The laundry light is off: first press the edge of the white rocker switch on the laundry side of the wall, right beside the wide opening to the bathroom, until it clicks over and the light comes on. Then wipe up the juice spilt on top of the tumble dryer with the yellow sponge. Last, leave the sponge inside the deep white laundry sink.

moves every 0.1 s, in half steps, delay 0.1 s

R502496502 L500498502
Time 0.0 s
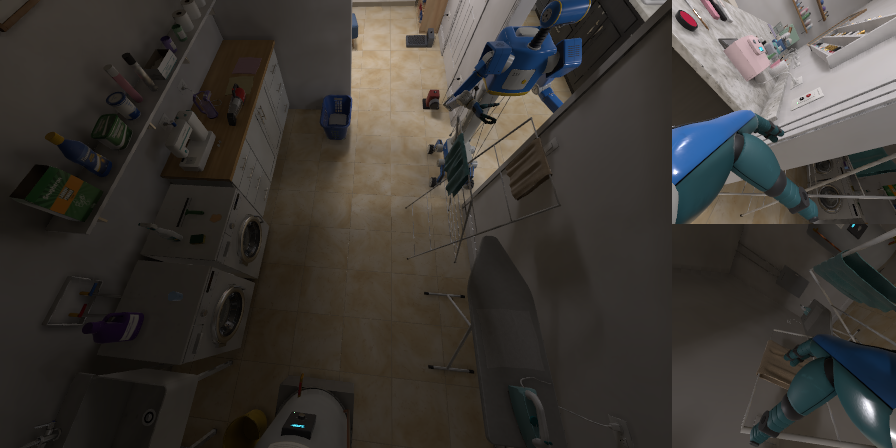C565 R736760550593485466470521407096t515488623i521606624m504606625e714821648 L883836580402490485490463592096t515512623i521394624m504394625e902826688

B498498500
B494492500
R497498506 L499496504 B487483499
B481474499
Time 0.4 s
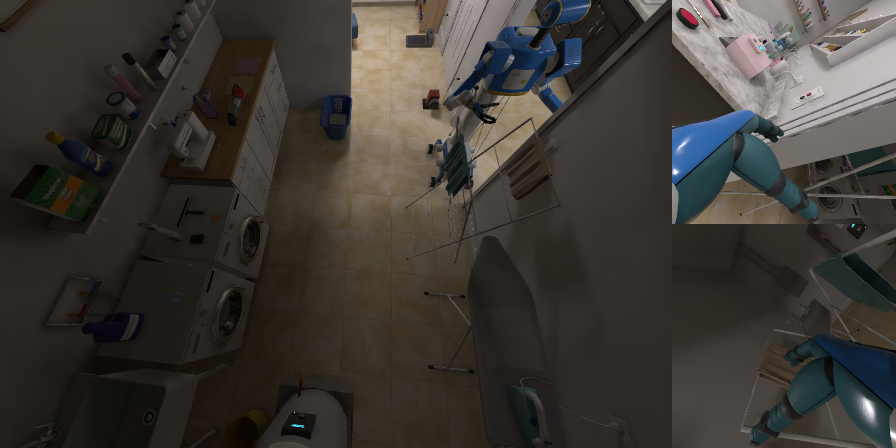C565 R736760551593485466470521407096t515488623i521606624m504606625e713821649 L882836581402489485491462592096t515512623i521394624m504394625e900826689

B475467499
B470460498
B466455498
B463451498
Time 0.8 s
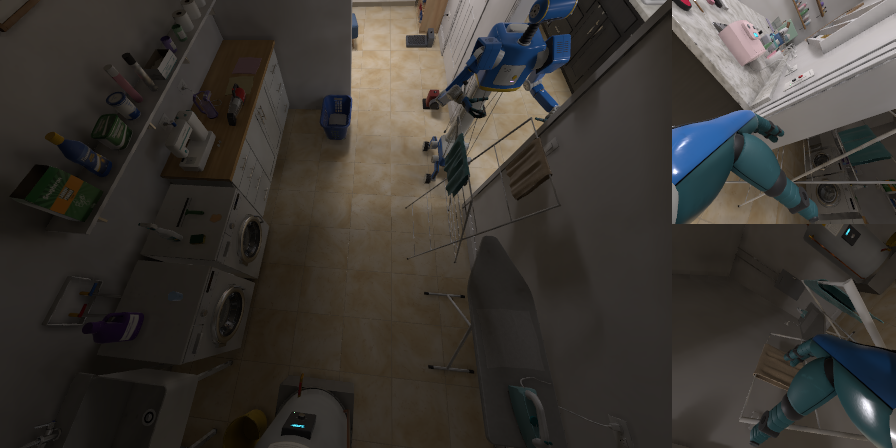C565 R717760568593485466469521407096t515488623i521606624m504606625e695821666 L864836597402489486491462592096t515512623i521394624m504394625e883826705

B461449498
B459447498
B459446497
B460447497
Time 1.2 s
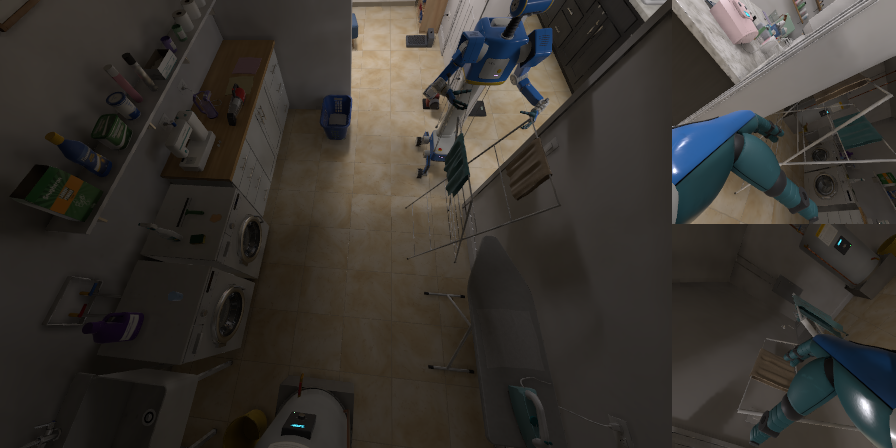C565 R696760589592485465469521407096t515488623i521606624m504606625e675821687 L843836616401489487492462592096t515512623i521394624m504394625e863826725

B462450498
B465455498
B470460498
B474465499
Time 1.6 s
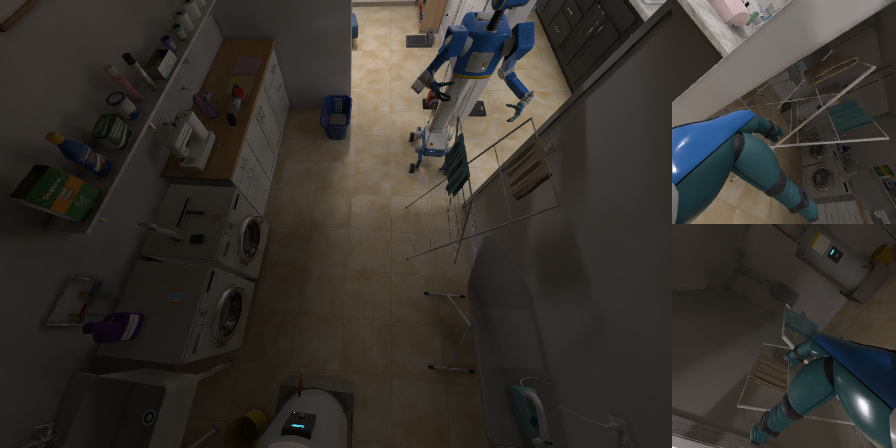C565 R675760608592484465468521408096t515488623i521606624m504606625e656821705 L823835634401490487492463592096t515512623i521394624m504394625e845826742

B479473499
B485481499
B492489499
hold
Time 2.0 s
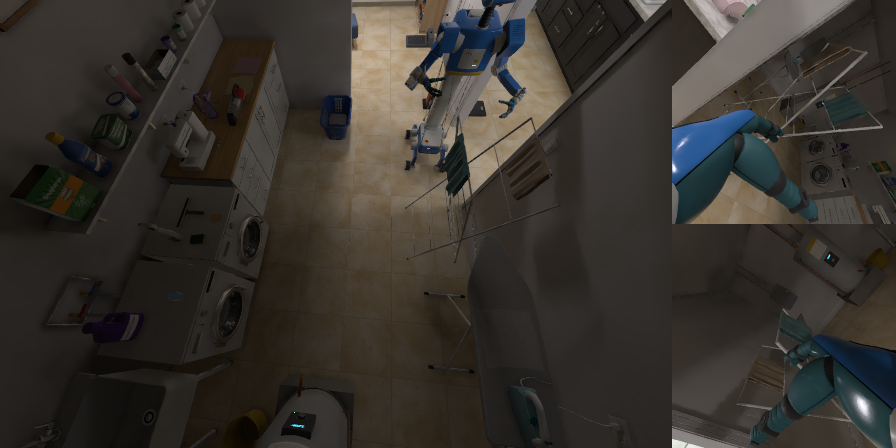C565 R667760616592484464468521408096t515488623i521606624m504606625e648821713 L815835642401490488492463592096t515512623i521394624m504394625e837826749

hold
hold
hold
hold
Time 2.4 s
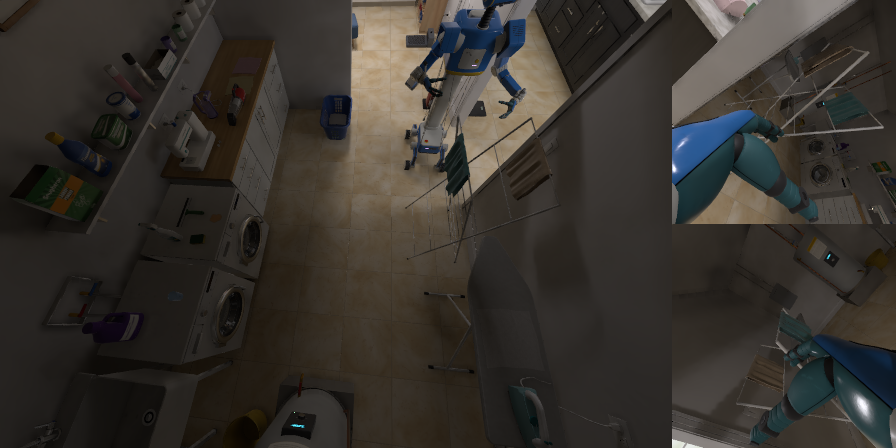C565 R669760615592485464468521408096t515488623i521606624m504606625e648821713 L816836641401489488492462592096t515512623i521394624m504394625e837826749

hold
hold
hold
hold
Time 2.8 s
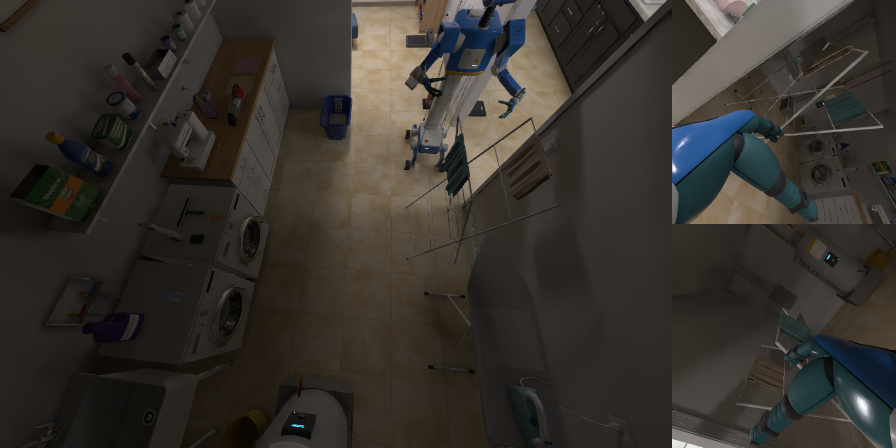C565 R668760615592484464468521408096t515488623i521606624m504606625e648821714 L815836642401490488492462592096t515512623i521394624m504394625e837826749

hold
hold
Lt502499500i500498499
Lt527482502i501494497m500494499
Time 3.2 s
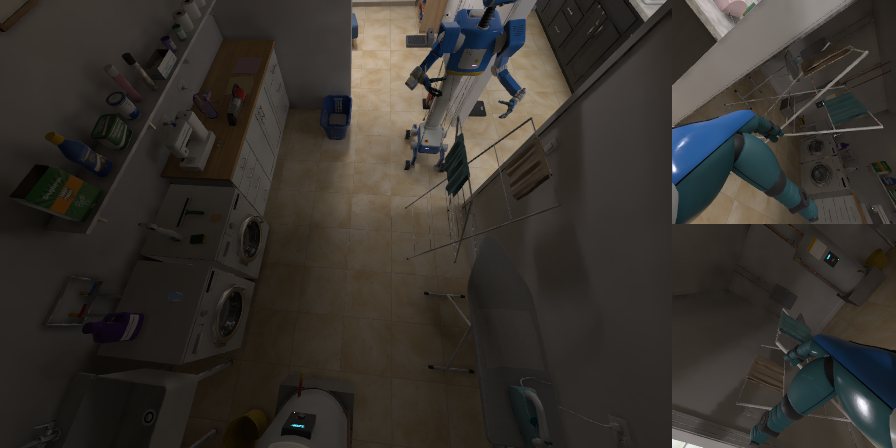C565 R668760615592485464468521408096t515488623i521606624m504606625e648821714 L815836642401490488492462592096t515512623i521394624m504394625e837826749

Lt554452492i503477487m500480496
Lt555425473i504467479m500466488
Lt523413456i505468475m500467484
Lt488429459i503480481m500480487
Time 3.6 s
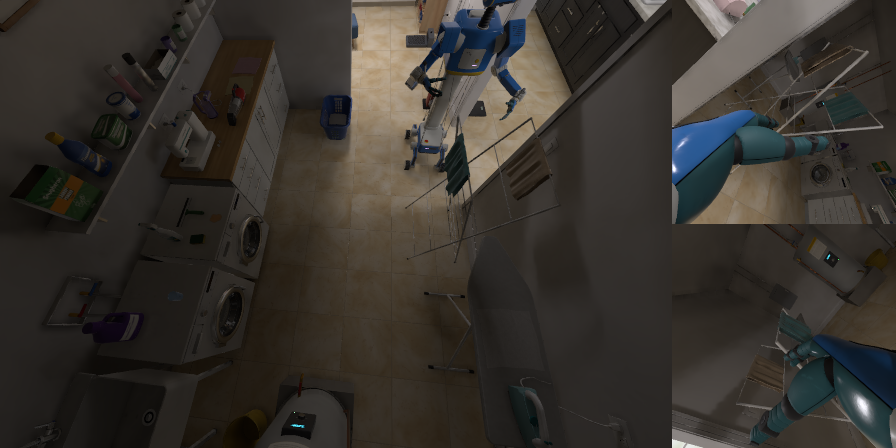C565 R668760615592485464468521408096t515488623i521606624m504606625e648821714 L815836641401490488492462592060t580438599i525365607m504360614e837826749

Li502492491m500490491
Lt489487492i501500500m500495494
Lt494500504i501502502m500514510
Lt492509512i502514511m501569519
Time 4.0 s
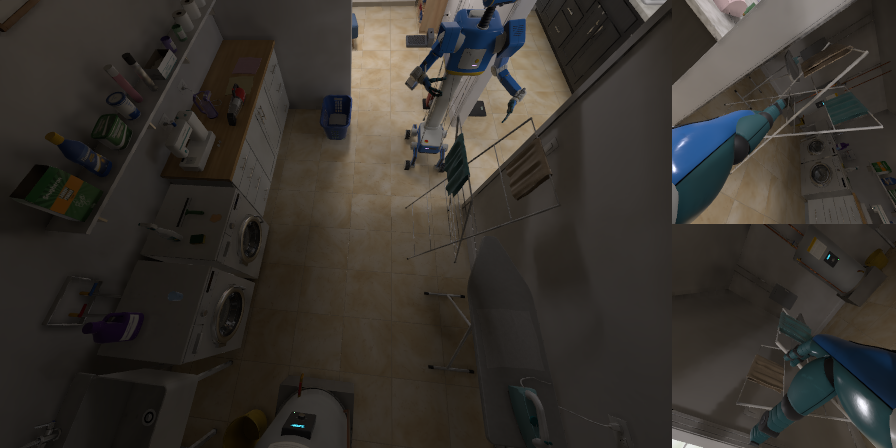C565 R668760615592485464468521408096t515488623i521606624m504606625e648821714 L815836642401490488492462592027t561400577i527362603m504354609e837826749

Lt485515516i502519514m501603487
Lt477519513i502519512m501583448
Lt481515509i501512506m500538442
Lt488507502
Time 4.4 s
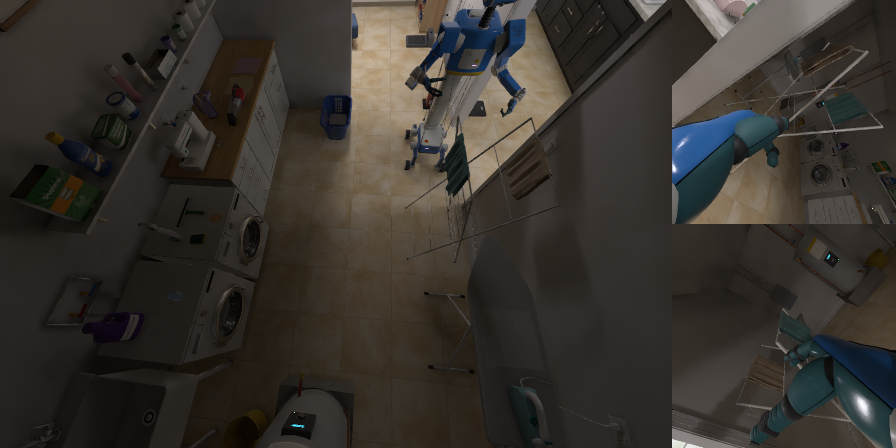C565 R668760615592485464468521408096t515488623i521606624m504606625e648821714 L815836642401490488492462592000t537418594i529388622m505460575e837826749

Lt496503500i500502500
Lt500502500i500499499m500500497
L500496498499500496500t500502500
L502488488498500488500
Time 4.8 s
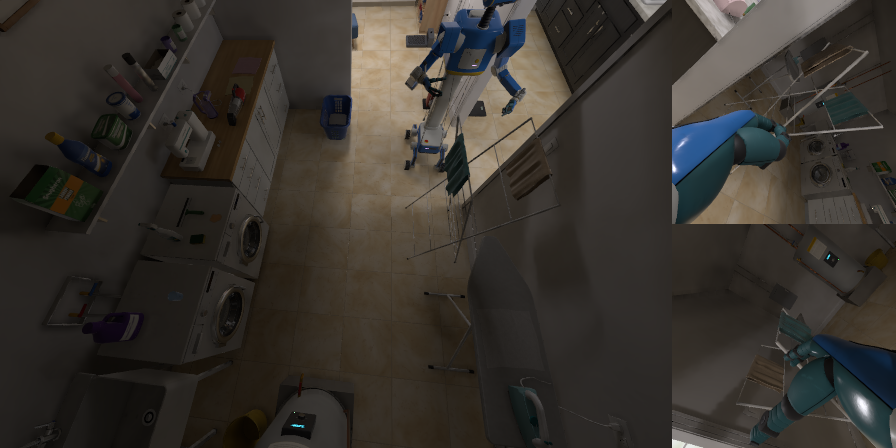C565 R668760615592485464468521408096t515488623i521606624m504606625e648821714 L815836641401490488492463592000t533422595i528393624m505460564e837826749

L503480476497498477500
L505476466496498469500
L506472460495498463500
L504470456495498461500
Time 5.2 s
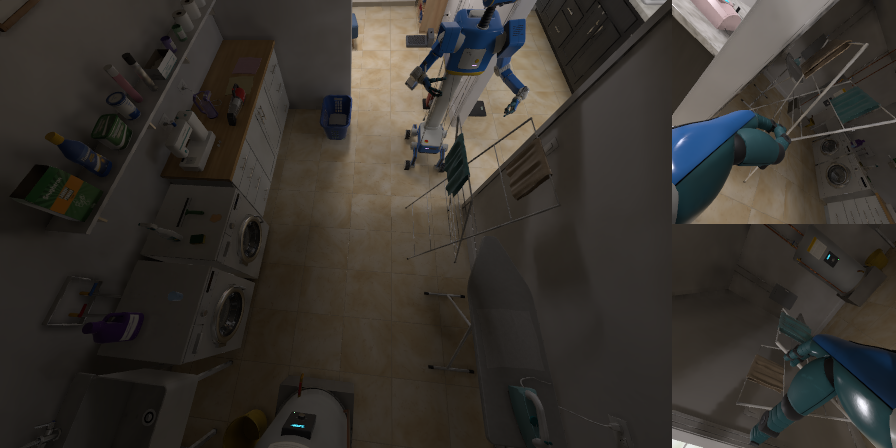C565 R668760615592485464468521408096t515488623i521606624m504606625e648821714 L816832635401510487484467593000t533422595i528393624m505460564e844824746

L502470456496498459500
L502470456494498459500
L502470456493498461500
L502472458493498461500
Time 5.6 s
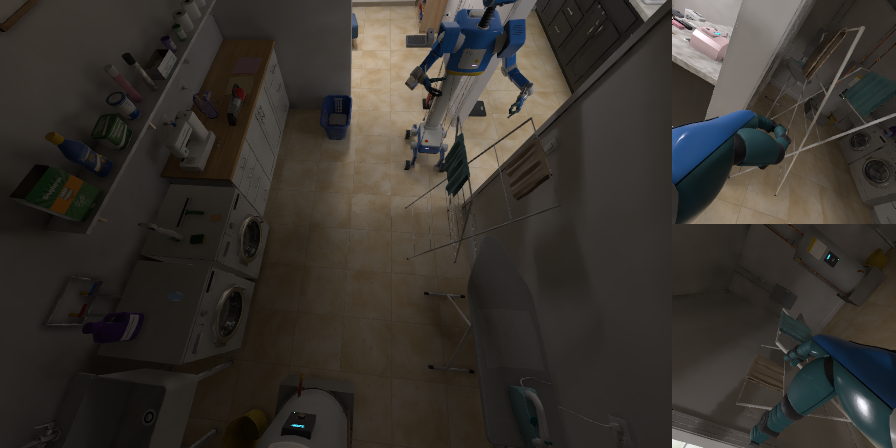C565 R668760615592485464468521408096t515488623i521606624m504606625e648821714 L817828625408537485475477594000t533422595i528393624m505460564e854820738

L502472460493498461500
L502472458493498461500
L500472458493498461500
L500474458493496461500
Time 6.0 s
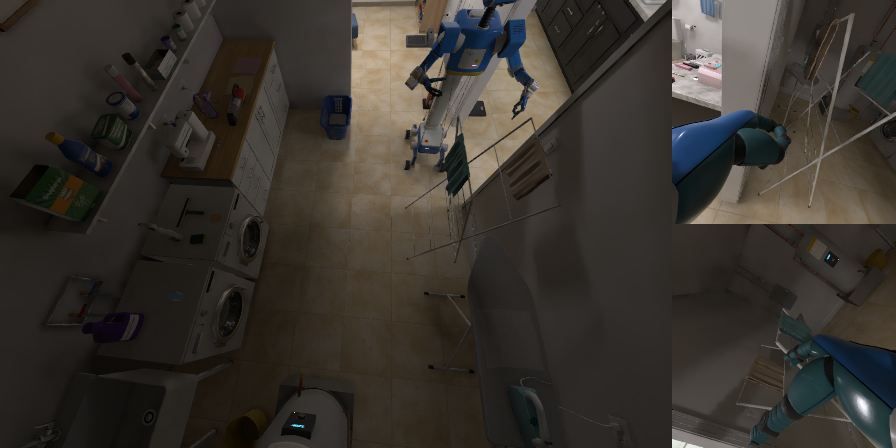C565 R668760615592485464468521408096t515488623i521606624m504606625e648821714 L818824616422560482469489594000t533422595i528393624m505460564e861816727

L498474459493496461500
L498474459493498461500
L497474461493498461500
L497474461492498458500
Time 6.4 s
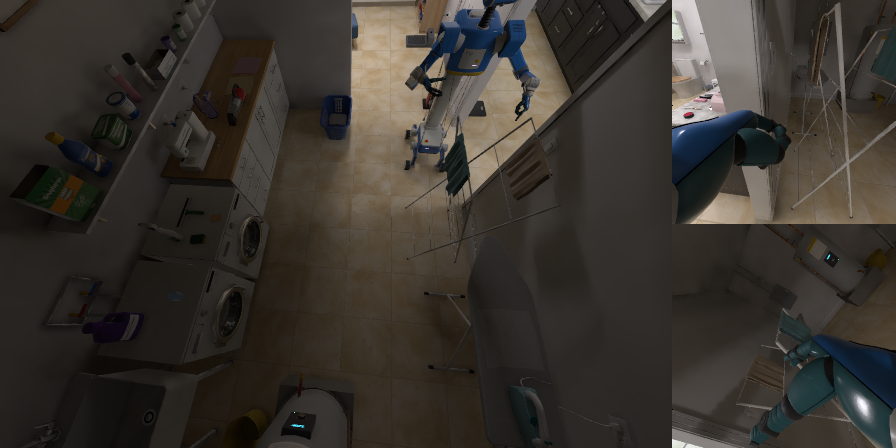C565 R668760615592485464468521408096t515488623i521606624m504606625e648821714 L818820607442578478466502594000t533422595i528393624m505460564e865812715

L497476461491498460500
L498476459491498460500
L498476459493496461500
L496476459493496461500
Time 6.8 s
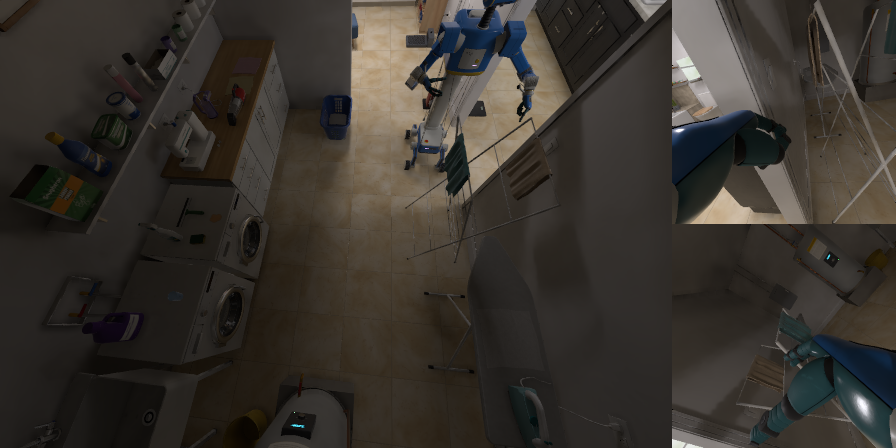C565 R668760615592485464468521408096t515488623i521606624m504606625e648821714 L819816598467590472467517593000t533422595i528393624m505460564e866808702

L495478461493498461500
L495478461491498460500
L495478461491496460500
L495480461491496460500
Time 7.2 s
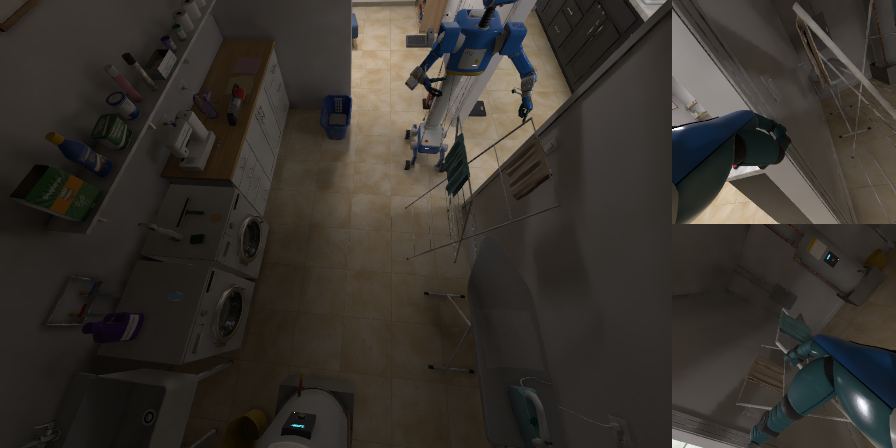C565 R668760615592485464468521408096t515488623i521606624m504606625e648821714 L819812589493594467472530591000t533422595i528393624m505460564e864804689

L495480461493498461500
L495480461493498461500
L495480461491496460500
L495482461491496460500
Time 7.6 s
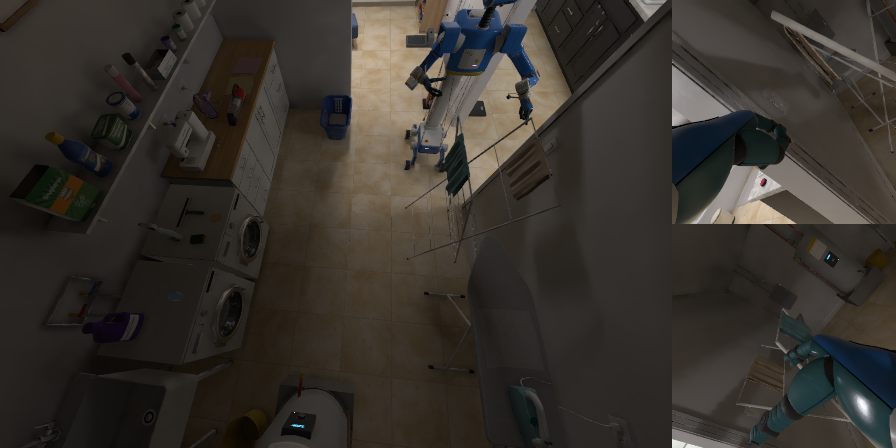C565 R668760615592485464468521408096t515488623i521606624m504606625e648821714 L819809581517591463479540589000t533422595i528393624m505460564e862802680

L495482461493496461500
L495482461493496461500
L495482461491496460500
L496484459491498460500
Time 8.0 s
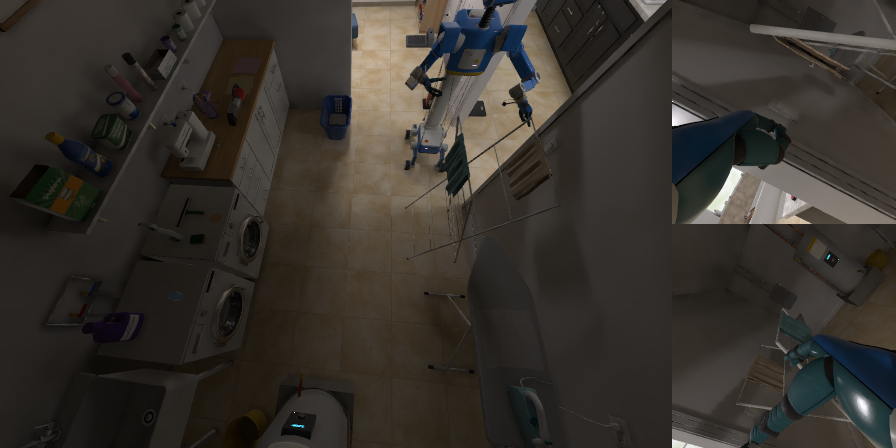C565 R668760615592485464468521408096t515488623i521606624m504606625e648821714 L819805571546579459490550586000t533422595i528393624m505460564e855798668

L496484459493498461500
L496484459493496461500
L496484459493496461500
L496484459493496461500
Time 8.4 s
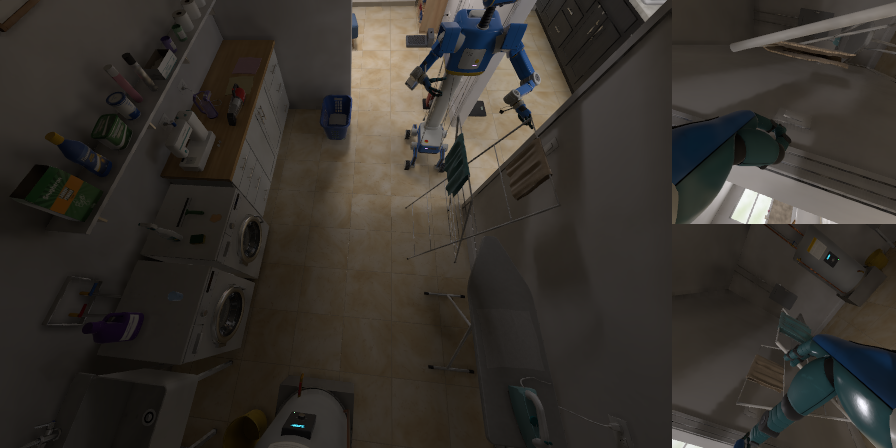C565 R668760615592485464468521408096t515488623i521606624m504606625e648821714 L819802562567561458503555583000t533422595i528393624m505460564e849795660

L497486463493498465500e474482468
L498488469494498471500
L499490480495498479500
L499494492
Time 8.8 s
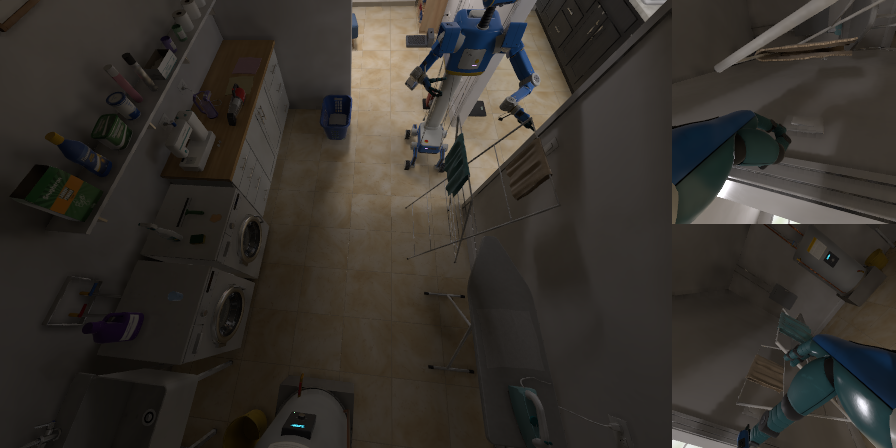C565 R668760615592485464468521408096t515488623i521606624m504606625e648821714 L819799555579543457513556581000t533422595i528393624m505460564e844793655

hold
hold
hold
hold
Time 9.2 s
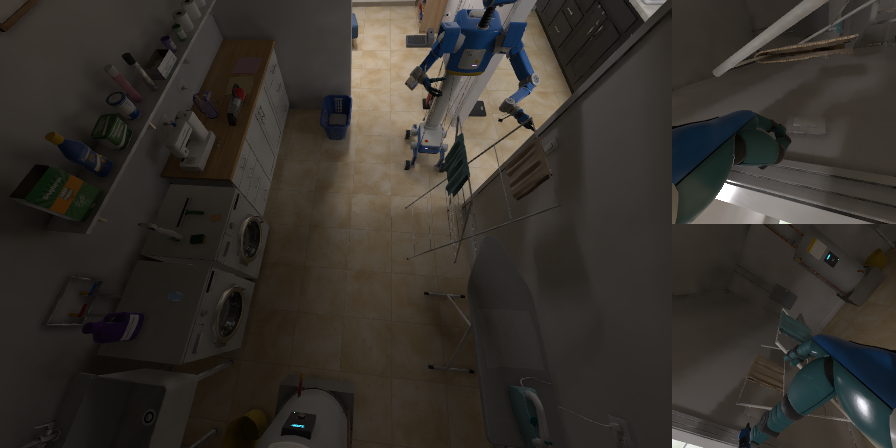C565 R668760615592485464468521408096t515488623i521606624m504606625e648821714 L819799555580542457514557581000t533422595i528393624m505460564e844793655

L502496502
hold
L501496504
hold
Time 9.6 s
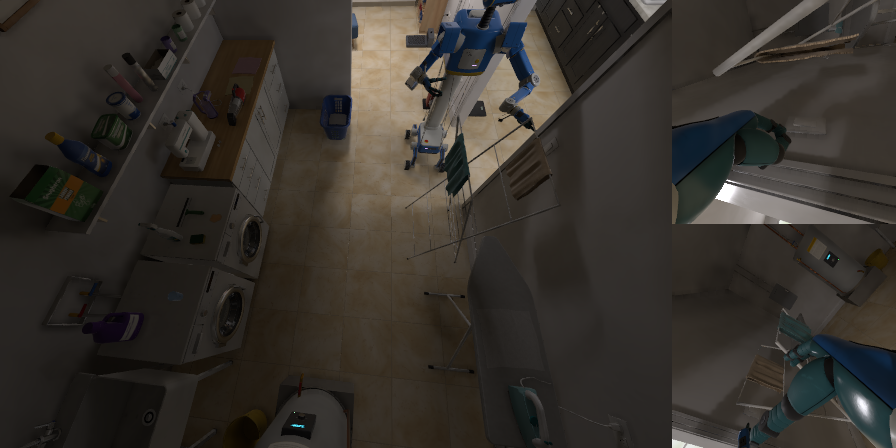C565 R668760615592485464468521408096t515488623i521606624m504606625e648821714 L819799555580543457514557581000t533422595i528393624m505460564e844793655

hold
hold
L507498481
L510498459
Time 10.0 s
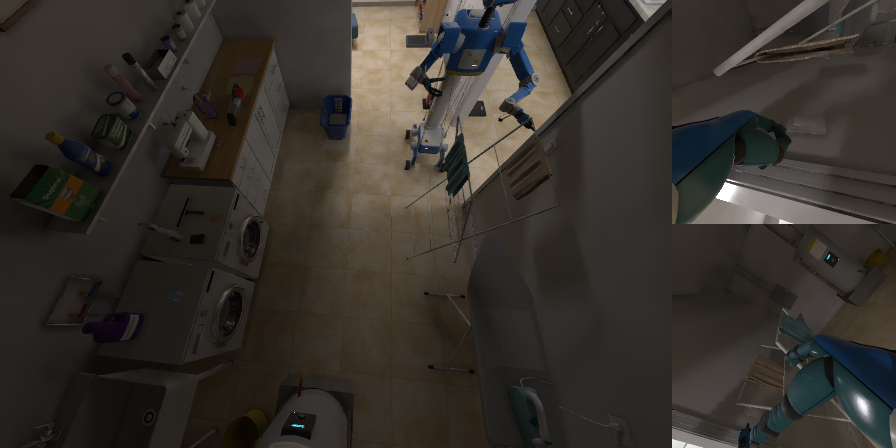C565 R668760615592485464468521408096t515488623i521606624m504606625e648821714 L819799555580543457514557581000t533422595i528393624m505460564e844793655

L513496435
L515498423
L518498416
L518498416
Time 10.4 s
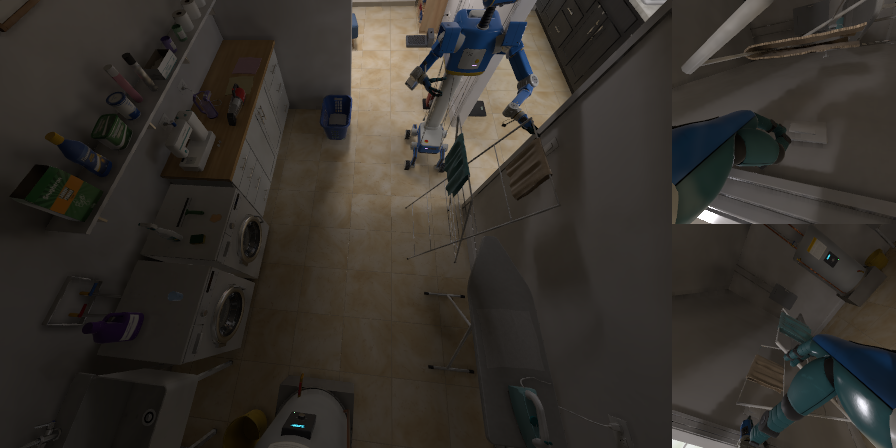C565 R668760615592485464468521408096t515488623i521606624m504606625e648821714 L823799539580543457513556581000t533422595i528393624m505460564e836790649

L521496424
L523496437
L529496454
L533496470
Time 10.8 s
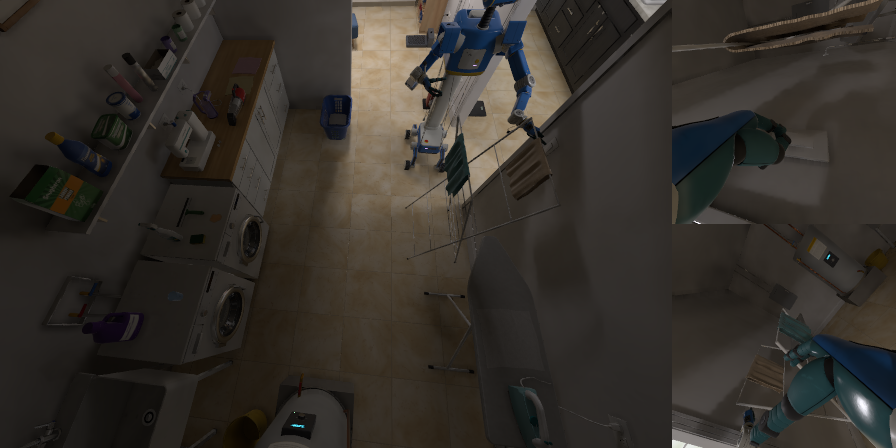C565 R668760615592485464468521408096t515488623i521606624m504606625e648821714 L827799525580543457513556581000t533422595i528393624m505460564e826785643

L532496486
L527496496
L522496501
L522498501i501497498
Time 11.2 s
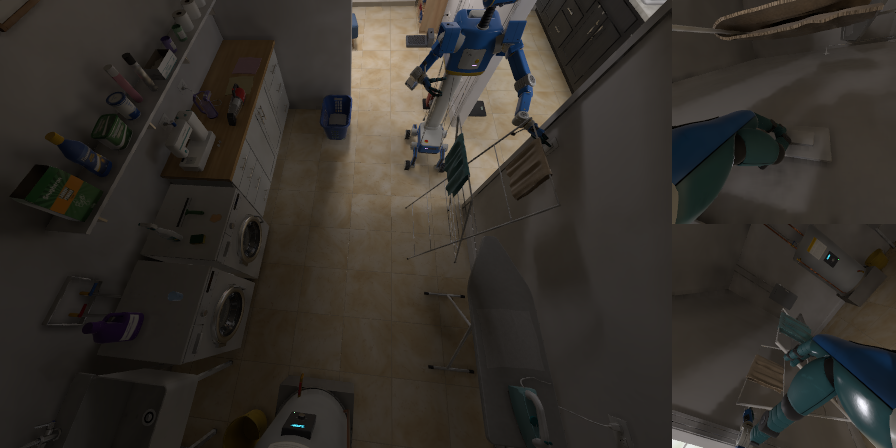C565 R668760615592485464468521408096t515488623i521606624m504606625e648821714 L832799522580543457514557581000t533422595i528393624m505460564e826784642

L516498502i501497498
Li500497497
Li499496497
Li499497497
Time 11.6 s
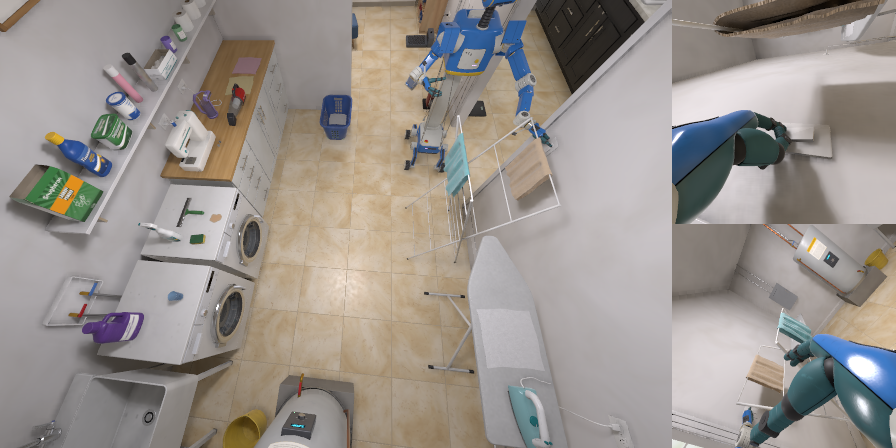C565 R668760615592484464468521408096t515488623i521606624m504606625e648821714 L833799522579542456515557581000t533422595i530391622m505460564e828784643

Li499498497
L495496509500498500500i498499498
L477496519e500500500
L456498540i498503501
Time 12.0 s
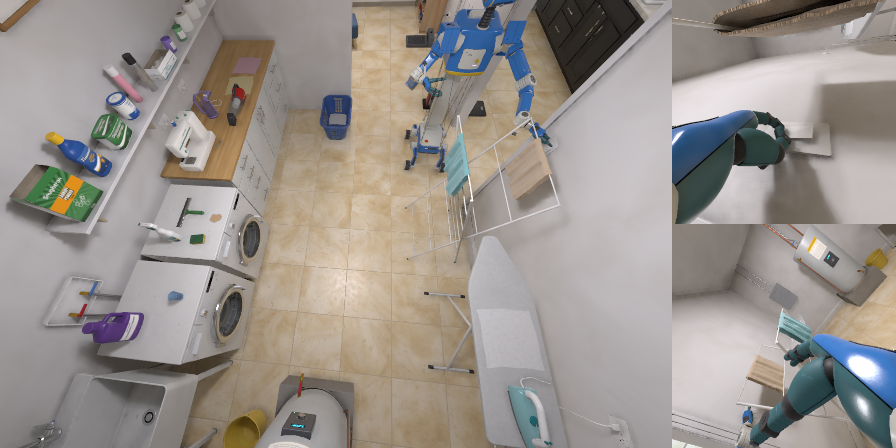C565 R668760615592485464468521408096t515488623i521606624m504606625e648821714 L833799523580542457514557581000t533422595i529389619m505460564e828784643

L446496565i500503502
L447496589i501503503
L457496603
L464500608499498504500i501499500
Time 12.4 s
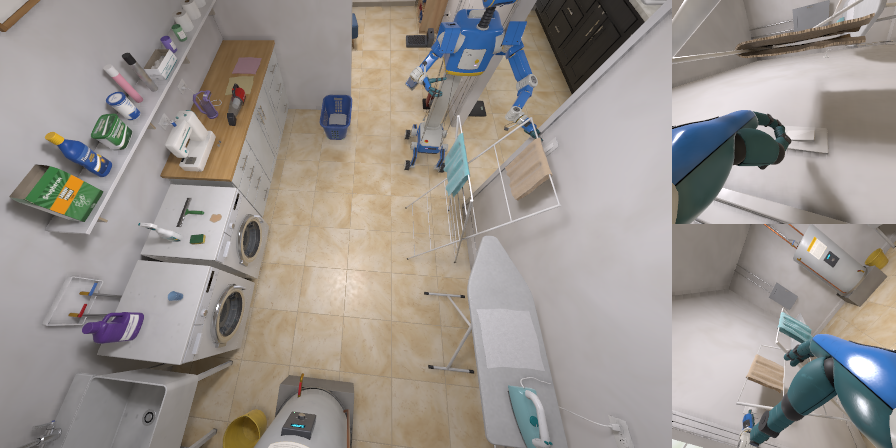C565 R668760615592484464468521408096t515488623i521606624m504606625e648821714 L821799540579542456514557581000t533422595i529392622m505460564e836790649

L472506601498496512500e534526533
L480512584497494522500
L487520565495494532500
L493522550495494538500
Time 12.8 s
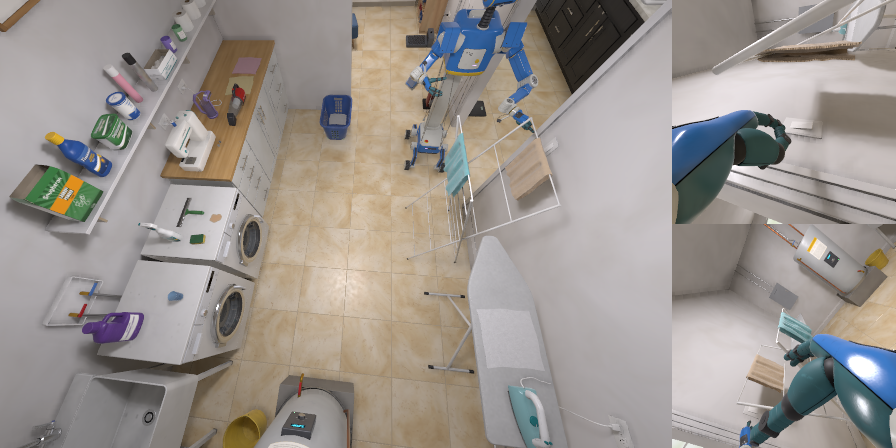C565 R668760615592485464468521408096t515488623i521606624m504606625e648821714 L816802557574553457504560580000t533422595i529390621m505460564e842796656

L494522544495492538500
L494522546495492538500
L494522546495492538500
L496522544495492538500
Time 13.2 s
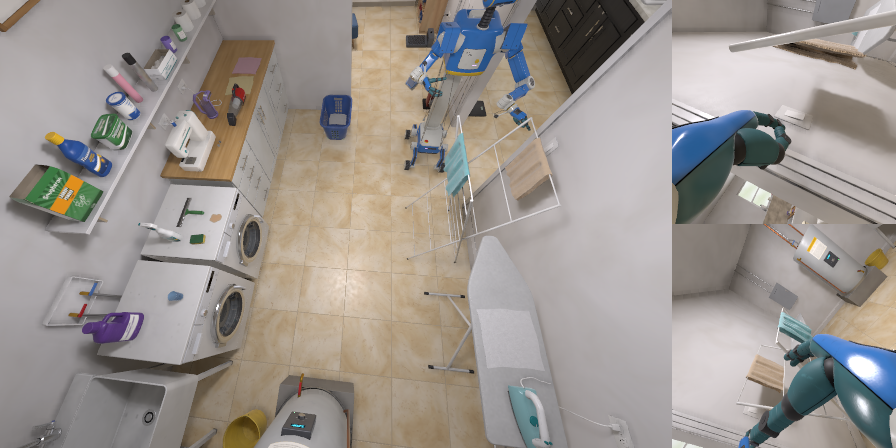C565 R668760615592485464468521408096t515488623i521606624m504606625e648821714 L814808566559569458484561578000t533422595i529390621m505460564e843802661

L494522544495492538500e504526527
L494522544495492538500
L494522544497492538500
L494522544497492538500
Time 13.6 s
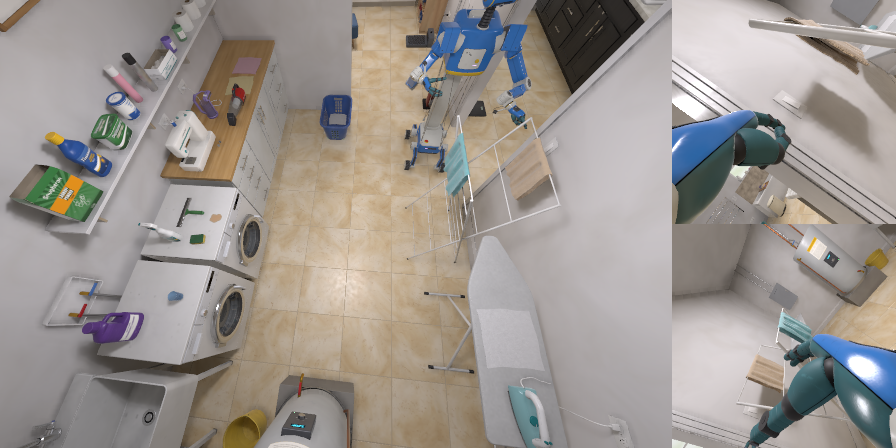C565 R668760615592485464468521408096t515488623i521606624m504606625e648821714 L812813573543580458466557574000t533422595i529390621m505460564e844806666

L492522543495492538500
L492520543495492538500
L492520543497492538500
L492520543499492538500
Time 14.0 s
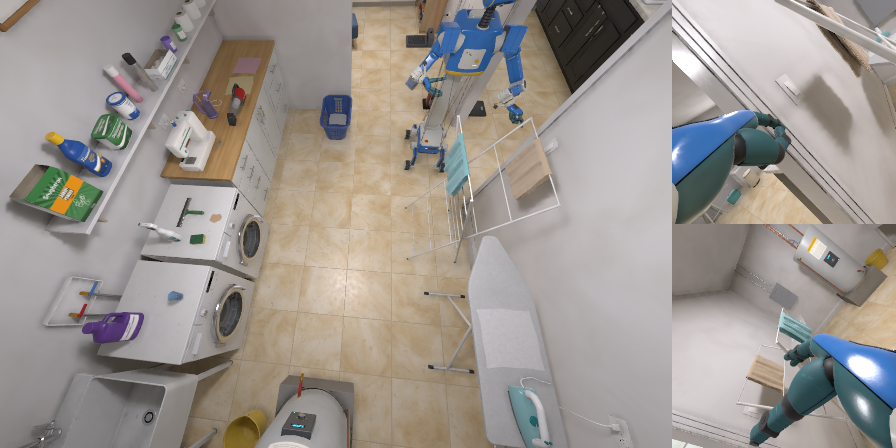C565 R668760615592485464468521408096t515488623i521606624m504606625e648821714 L809818583519588457445546570000t533422595i529390621m505460564e844816676

L492520543497492536500e498528542
L492520543497492536500
L492520541499492538500
L492520541499492538500
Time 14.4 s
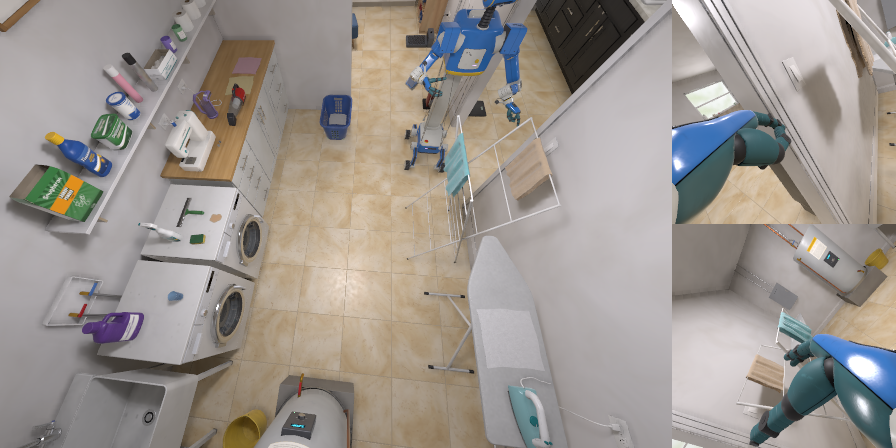C565 R668760615592485464468521408096t515488623i521606624m504606625e648821714 L806823591498590456431530566000t533422595i529390621m505460564e842822686

L492518541499492536500
L490518543499492538500
L490516541501492538500e489524551
L493516537501492535500
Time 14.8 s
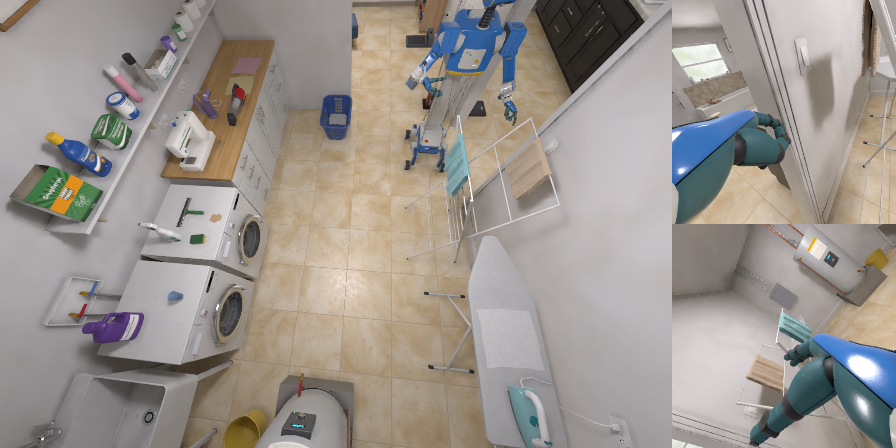C565 R668760615592485464468521408096t515488623i521606624m504606625e648821714 L804827598479587455423513562000t533422595i529390621m505460564e840826694

L494512531500492526500
L495508522499496518500
L499502510
L502498502500500502500
